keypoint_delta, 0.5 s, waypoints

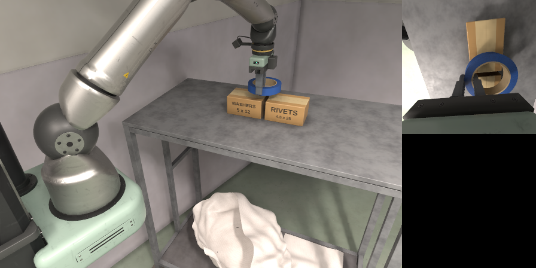R 175 373 896, 0 100 0, 47 0 88, 18. Base. Camera 487, -3 51 86, 100 6 0

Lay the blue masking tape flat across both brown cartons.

R510508495511500516494499484 B500500500
